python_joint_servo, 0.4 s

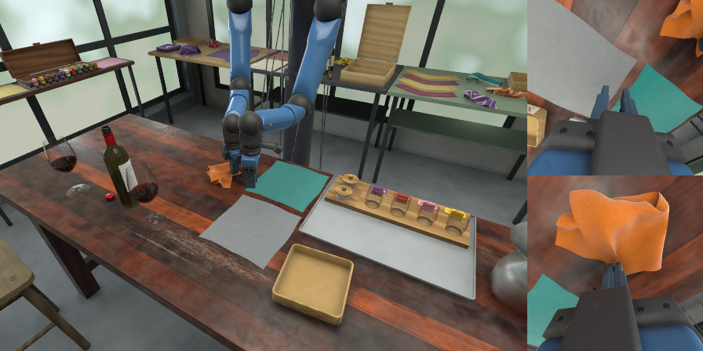R joints -35 21 71 -3 -96 56, 474 46 16, -2 -7 -100, -37 -93 8, 2. L joints 2 24 82 0 -106 -64, 578 229 101, 0 0 -100, -88 -47 0, 24. Torso joints 721. Base. Camera 1207 757 724, -64 -49 -59, -60 80 -1
right.servo_j([-0.607, 0.375, 1.241, -0.045, -1.676, 0.981])
right.gripper.move(0.002)
left.servo_j([0.028, 0.423, 1.437, 0.003, -1.855, -1.112])
left.gripper.move(0.024)
torso.move(0.721)
base.move(0.000, 0.000, 0.000)

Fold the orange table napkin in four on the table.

right.servo_j([-0.580, 0.344, 1.381, -0.028, -1.755, 0.900])
right.gripper.move(0.003)
